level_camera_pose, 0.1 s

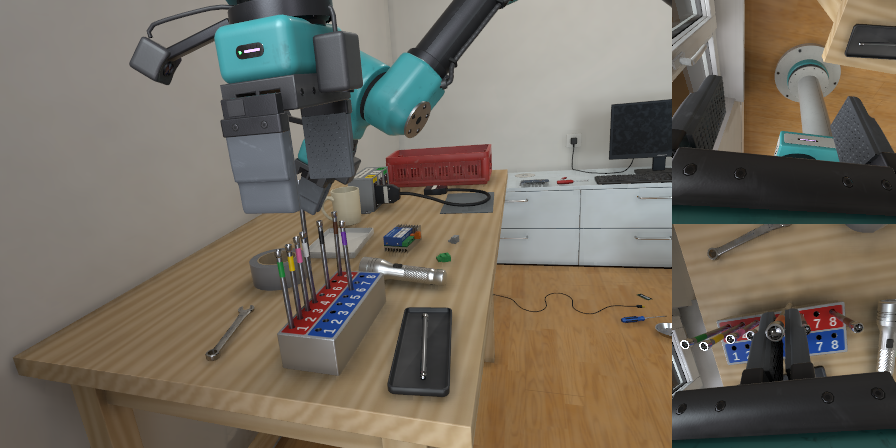R -61 161 694, -46 86 19, 38 0 93, 7. L -31 60 338, 0 100 0, 36 0 93, 94. Camera 369, -3 28 96, 99 12 0
R485540423454586519538500593007 L492515334500600500536500593094

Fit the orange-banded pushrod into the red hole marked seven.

R488542430453586519538500593000
